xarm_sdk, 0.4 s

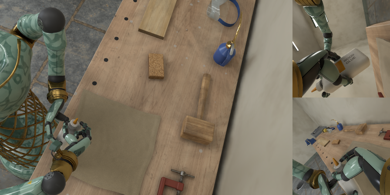R 365 -69 213, -63 69 -35, 77 52 -38, 23, tips 13 15 104, 13 64 105, 5 37 57. L 342 -92 139, 83 -45 -34, 31 87 -39, 56, tips 13 -6 104, 18 -74 105, 3 -74 105. Camera 536 -304 1039, 0 44 -90, 93 32 16
right.set_servo_cartesian([364.5, -69.5, 213.4, -133.0, -58.9, 81.3])
right.set_gripper_position(238)
right.move_thumb(12.9, 15.4, 104.4)
right.move_index(12.9, 63.9, 104.9)
right.move_middle(5.5, 37.3, 56.7)
left.set_servo_cartesian([342.4, -92.1, 138.7, -131.4, 58.9, -155.4])
left.set_gripper_position(589)
left.move_thumb(13.1, -5.6, 104.4)
left.move_index(17.5, -73.8, 105.2)
left.move_middle(3.4, -74.3, 105.3)

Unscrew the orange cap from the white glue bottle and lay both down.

right.set_servo_cartesian([364.7, -69.3, 213.4, -133.0, -58.9, 81.3])
right.set_gripper_position(232)
right.move_thumb(13.0, 14.1, 104.4)
right.move_index(12.7, 62.6, 104.9)
right.move_middle(5.5, 36.4, 62.6)
left.set_servo_cartesian([342.6, -91.9, 139.0, -131.4, 58.9, -155.4])
left.set_gripper_position(437)
left.move_thumb(14.8, -39.7, 97.3)
left.move_index(16.9, -51.4, 102.3)
left.move_middle(3.5, -61.1, 103.2)
